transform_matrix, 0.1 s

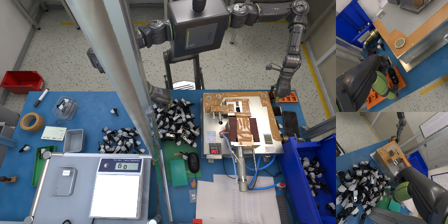R 429 -278 233, 21 -1 -98, 6 100 0, 5, tips 15 32 124, 15 61 125, 6 44 74, -10 40 66, -22 39 60. L 426 365 24, -7 2 -100, -95 30 7, 35, tips 15 -11 113, 16 -77 108, 6 -45 62, -10 -43 56, -21 -42 51. Base. Camera 813 -326 1014, -41 7 -91, 24 97 -3
right matrix: -0.975 0.063 0.214 0.429 0.062 0.998 -0.011 -0.278 -0.214 0.003 -0.977 0.233; gripper: 0.005; thumb: 0.015 0.032 0.124; index: 0.015 0.061 0.125; middle: 0.006 0.044 0.074; ring: -0.010 0.040 0.066; little: -0.022 0.039 0.060
left matrix: -0.301 -0.951 -0.070 0.426 -0.954 0.301 0.019 0.365 0.003 0.073 -0.997 0.024; gripper: 0.035; thumb: 0.015 -0.011 0.113; index: 0.016 -0.077 0.108; middle: 0.006 -0.045 0.062; ring: -0.010 -0.043 0.056; little: -0.021 -0.042 0.051
base: 0.000 0.000 0.000

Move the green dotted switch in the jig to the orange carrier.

right matrix: -0.975 0.063 0.214 0.429 0.063 0.998 -0.010 -0.277 -0.215 0.004 -0.977 0.233; gripper: 0.006; thumb: 0.014 0.032 0.124; index: 0.015 0.062 0.125; middle: 0.006 0.043 0.074; little: -0.021 0.039 0.060
left matrix: -0.301 -0.951 -0.069 0.426 -0.954 0.301 0.018 0.365 0.004 0.072 -0.997 0.024; gripper: 0.042; thumb: 0.015 -0.006 0.121; index: 0.016 -0.083 0.116; middle: 0.006 -0.044 0.069; ring: -0.010 -0.043 0.060; little: -0.021 -0.040 0.056
